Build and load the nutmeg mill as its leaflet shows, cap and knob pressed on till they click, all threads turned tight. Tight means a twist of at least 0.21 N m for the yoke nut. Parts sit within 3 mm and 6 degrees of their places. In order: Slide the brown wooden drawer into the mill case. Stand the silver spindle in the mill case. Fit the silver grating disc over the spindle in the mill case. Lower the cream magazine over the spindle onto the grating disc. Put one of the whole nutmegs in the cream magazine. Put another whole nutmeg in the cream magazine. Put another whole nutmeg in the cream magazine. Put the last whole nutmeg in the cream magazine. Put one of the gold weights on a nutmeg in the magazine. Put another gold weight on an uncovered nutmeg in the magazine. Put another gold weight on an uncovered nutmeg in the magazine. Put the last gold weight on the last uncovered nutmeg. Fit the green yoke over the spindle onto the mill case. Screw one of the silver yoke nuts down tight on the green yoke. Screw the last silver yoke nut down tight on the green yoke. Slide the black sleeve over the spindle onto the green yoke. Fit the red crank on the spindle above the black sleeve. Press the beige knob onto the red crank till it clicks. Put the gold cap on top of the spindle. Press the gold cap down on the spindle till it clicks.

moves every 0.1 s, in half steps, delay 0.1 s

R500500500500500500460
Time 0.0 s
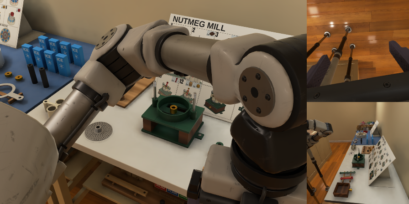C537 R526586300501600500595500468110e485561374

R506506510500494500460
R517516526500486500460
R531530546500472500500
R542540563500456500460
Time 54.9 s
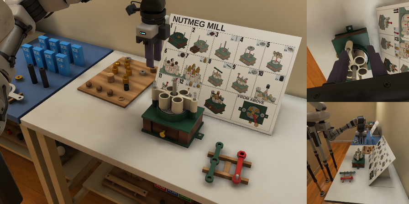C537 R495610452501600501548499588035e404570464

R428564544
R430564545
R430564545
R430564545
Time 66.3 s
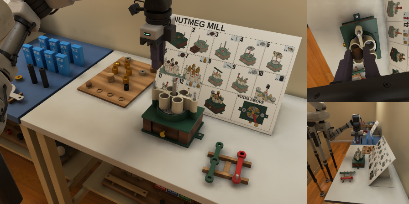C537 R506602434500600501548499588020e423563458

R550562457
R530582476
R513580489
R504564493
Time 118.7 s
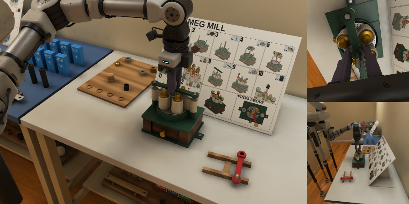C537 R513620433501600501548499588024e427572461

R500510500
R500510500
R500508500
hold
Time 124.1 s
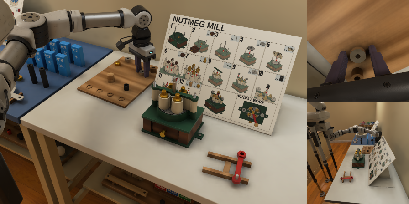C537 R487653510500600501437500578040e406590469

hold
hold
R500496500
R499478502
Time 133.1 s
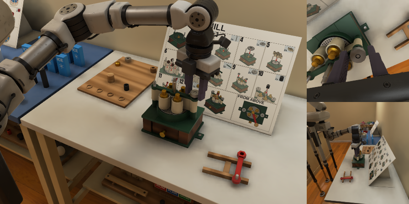C537 R527619425501600500583500444036e443577455

R500500500500394500500
R500500500500392500500
R500500500500392500500
R500498500500392500500
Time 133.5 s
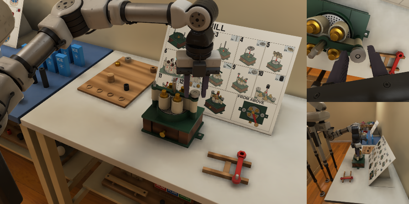C537 R527620425500600500598499520036e442572454

R499500502500392500500
R500500500500394500500
R500500500500394500500e500498500
R500500500500392500500
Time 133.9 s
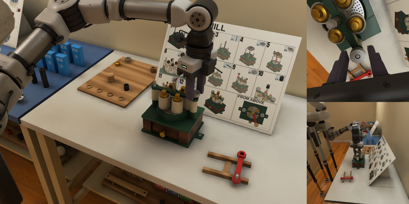C537 R527619425500600500553499585036e441569453

R500502500500392500500e497492498
R500500500500394500500e499506502
R500498500500394500500e501506503
R500500500500392500500e500498500
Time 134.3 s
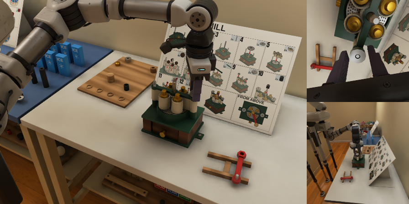C537 R527619425501600500476500597036e441569453

R500500500500392500500e502504501
R500500500500392500500
R500500500500392500500e499492497
R500500500502394501500e502504501
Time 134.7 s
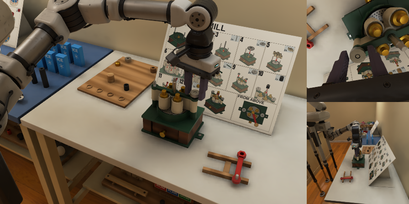C537 R527619425501600500413501549036e441568453

R500500500502394501500
R500500500500392500500e500500500
R500498500500392500500e501508503
R500502500500392500500
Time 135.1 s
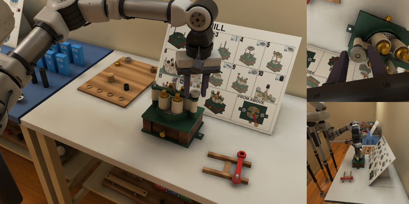C537 R527619425501600501404501471036e441569454

R500500500500400500500
R500498500500438500500
R500500500500478500500
hold
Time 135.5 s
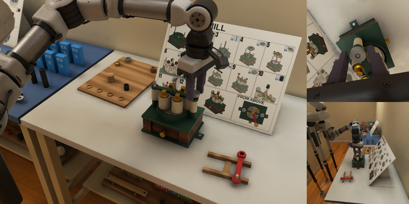C537 R527619425501600501436501424036e441566452

hold
R500500500500500500464
hold
hold
hold
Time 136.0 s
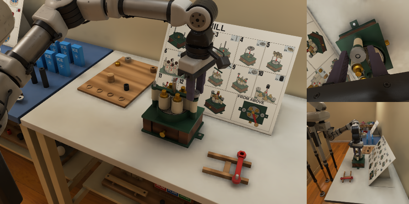C537 R527619425501600501436501423034e441566452

hold
hold
R500500500500508500500
R500500500500546500500
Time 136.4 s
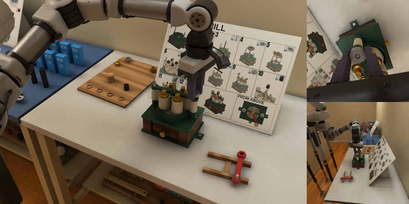C537 R527619425501600501435501424027e441566452

R500500500500586500500
R500500500500606500500
R500500500500608500500e506532510
R500500500500608500500
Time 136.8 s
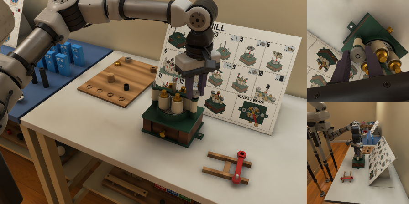C537 R527619425501600501403501477027e442572454

R500500500500610500500
R500500500500610500500
R500500500500608500500
R500500500500608500500
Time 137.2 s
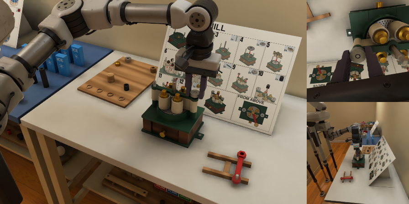C537 R527620425501600501417500555027e443576455

R500500500500610500500
R500500500500610500500
R500500500500610500500
R500500500500608500500e502506501
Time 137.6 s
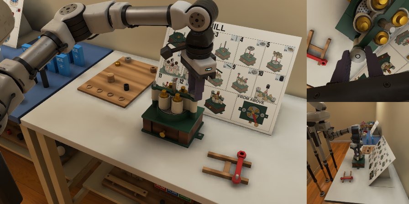C537 R527620425501600501483500599027e444580456

R500500500500608500500e498494499
R500500500500610500500
R500500500500610500500
R500500500500610500500e500498500
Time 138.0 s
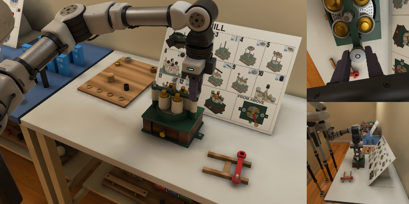C537 R527620425501600500561499579027e444581456

R500500500500608500500e497486498
R500500500500608500500
R500500500500610500500
R500500500500610500500
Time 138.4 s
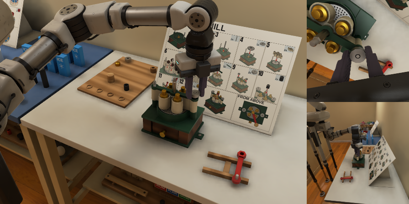C537 R527620425501600500599499510027e444580456

R500500500500610500500e498492499
R500500500500608500500
R500500500500608500500
R500500500500610500500
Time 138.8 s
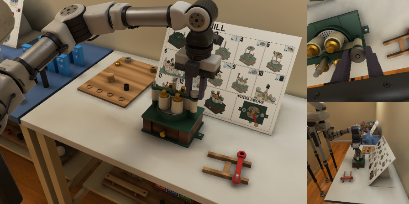C537 R527620425501600500575500434027e444581456

R500500500500610500500e497488498
R500500500500608500500
R500500500500602500500
R500500500500564500500
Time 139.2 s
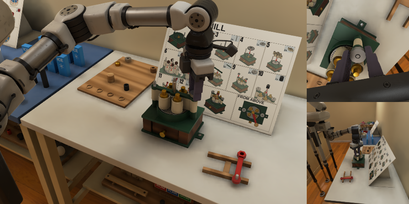C537 R527620425501600500504500400027e444581456

R500500500500522500500
R500500500500504500500
hold
hold
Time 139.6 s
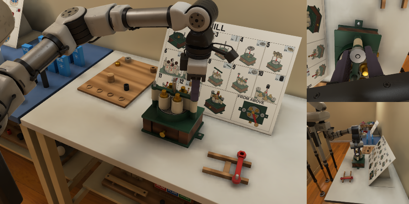C537 R527620425501600500485501401027e444581456

R500500500500498500510
R500500500500494500509
R500500500500490500500
R500500500500478500500
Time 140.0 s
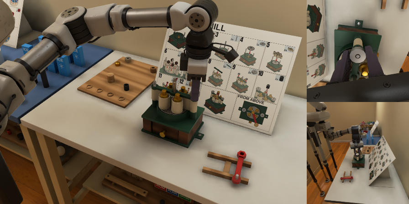C537 R527620425501600500489501401036e444581456

R500500500500444500500
R500500500500412500500
R500500500500396500500
R500500500500392500500e493474496
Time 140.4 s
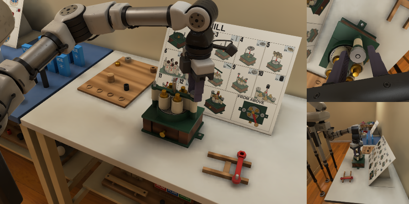C537 R527620425501600501545500411036e443578456

R500500500500392500500
R500500500500394500500
R500500500500394500500
R500500500500392500500
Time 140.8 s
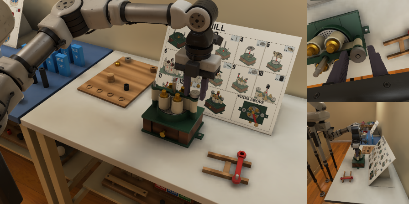C537 R527620425501600501595500470036e442573455

R500500500500392500500
R500500500500392500500
R500498500500392500500e497490498
R500500500500392500500e499502502
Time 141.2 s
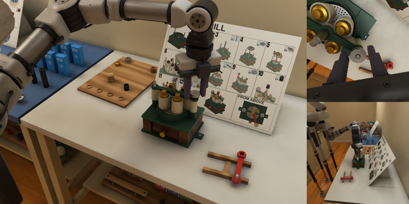C537 R527620425500600501587499549036e441569453

R500500500500394500500
R500500500500394500500e497500501
R500498500501392498500e499504502
R500500500500392500500
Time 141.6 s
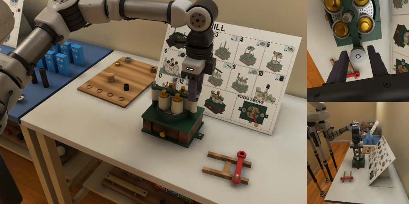C537 R527620425501600501525499597036e441569454

R500500500500392500500e499504502
R500500500500392500500
R500502500500394500500e499492497
R500500500500394500500e501504503
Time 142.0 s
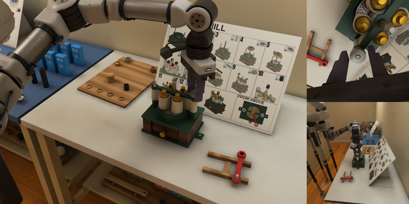C537 R527620425501600500448500585036e441568453

R500500500500392500500
R499500502500392500500e498496499
R500498500502392501500e502508501
R500500500500392500500
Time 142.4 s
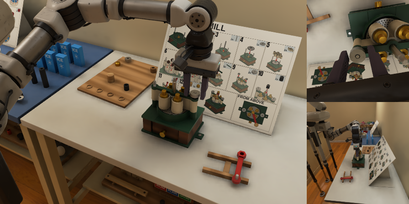C537 R527620425501600501402501521036e441569454

R500500500500392500500e499492497
R500500500500394500500e502504501
R500500500500394500500
R500502500500400500500
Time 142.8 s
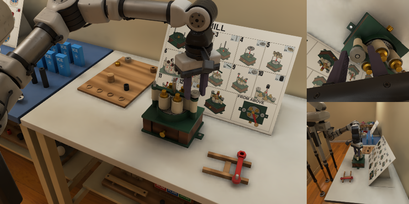C537 R527620425501600500417501444036e441568453

R500500500500436500500e499492497
hold
hold
hold
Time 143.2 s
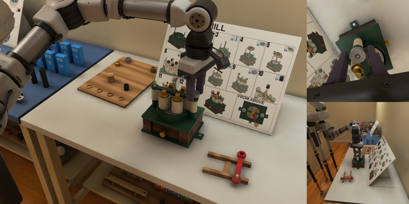C537 R527620425501600500436501423036e441567453

R500500500500500500464
hold
R500500500
hold
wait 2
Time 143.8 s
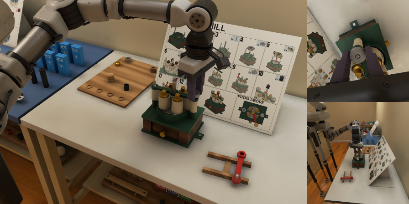C537 R527620425501600500436501423027e441567453

R500500500500508500500
R500500500500546500500
R500500500500586500500
R500500500500604500500
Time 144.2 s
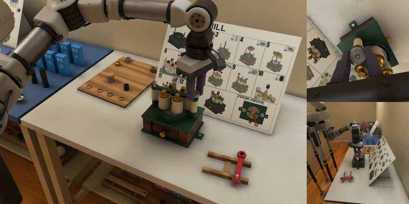C537 R527620425501600500414501448027e441569454

R500500500500608500500
R500500500500610500500
R500500500500610500500
R500500500500610500500
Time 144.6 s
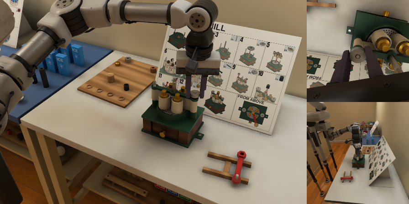C537 R527620425501600500404501527027e442574455

R500500500500610500500
R500500500500608500500
R500500500500608500500e504524505
R500498500500610500500
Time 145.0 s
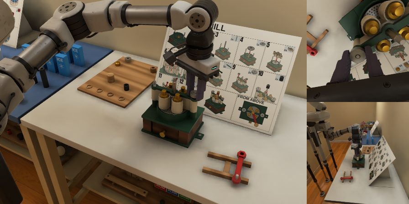C537 R527620425501600500454500589027e443579456

R500498500500610500500
R500500500500610500500e497500501
R500500500500608500500e496492500
R500500500500608500500
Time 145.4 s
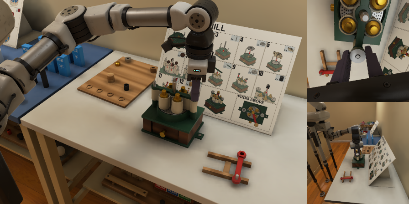C537 R527620425501600501534499594027e444580456

R500500500500610500500
R500500500500610500500e502508501
R500500500500610500500e497486498
R500500500500610500500
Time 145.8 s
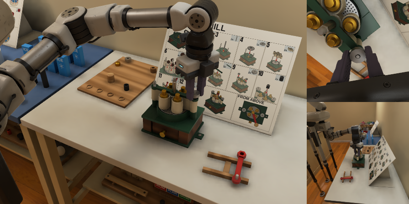C537 R527620425501600501592499539027e444580456

R500500500500608500500
R500500500500608500500
R500500500500610500500e498492499
R500500500500610500500
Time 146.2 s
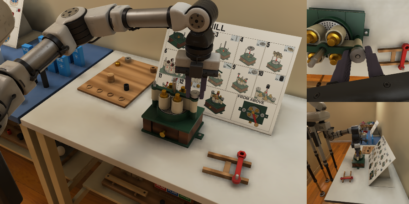C537 R527620425501600501592499460027e444580456

R500500500500610500500
R500500500500610500500
R500500500500608500500
R500500500500608500500
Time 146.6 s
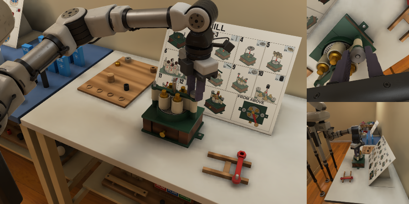C537 R527620425501600500533500406027e444583456

R500500500500602500500
R500500500500564500500
R500498500500524500500
hold
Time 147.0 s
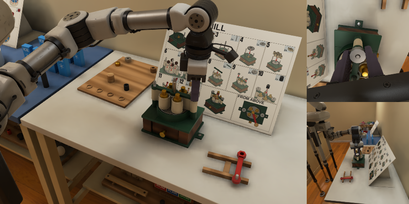C537 R527620425501600500484501401027e445584456

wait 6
R500496500500498500510
R500496500500494500508
R500496500500488500500
R500498500500478500500
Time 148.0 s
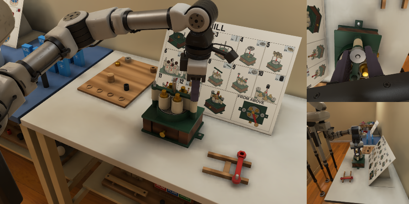C537 R527620425501600500487501401037e445584456

R500502500500446500500e495474497
R500502500500412500500e490454494
R500500500500396500500
R500500500500392500500
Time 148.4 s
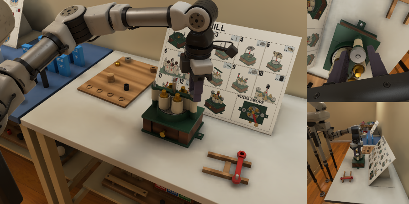C537 R527620425501600501535500406035e443577455

R500500500500392500500
R500500500498392499500
R500500500498392499500e496492500
R500500500500394500500
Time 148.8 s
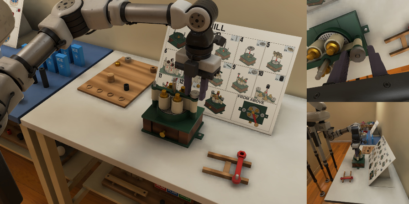C537 R527620425501600500592499461035e442574455

R500500500500394500500
R500500500500392500500
R500500500500392500500
R500500500500394500500
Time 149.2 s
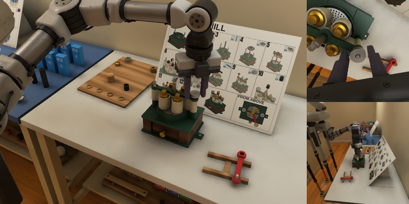C537 R527620425501600501592499539035e441569454

R500500500500394500500e497492498
R500500500500392500500e501514505
R499500502500392500500
R500500500500392500500e497492498
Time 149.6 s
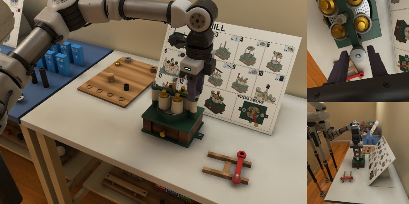C537 R527620425501600501535499594035e441569453

R500498500500392500500e499506502
R500500500500392500500
R500502500500394500500e498496499
R500500500500394500500e501508503
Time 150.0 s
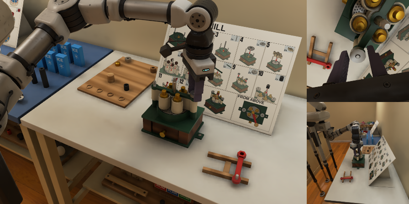C537 R527620425501600501457500590035e441569453

R500500500500392500500
R500500500500392500500e498494499
R500498500500392500500e501504503
R500500500500392500500
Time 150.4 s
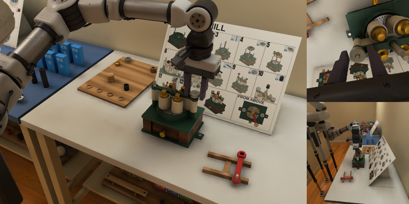C537 R527620425501600500405501531035e441569454

R500500500500394500500e499492497
R500500500500394500500e502506501
R500500500500392500500
R500500500500400500500e499486495
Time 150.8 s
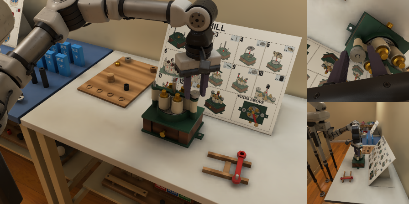C537 R527620425501600500412501453035e441568453

R500498500502438501500
R500502500500478500500
hold
R500500500500500500500
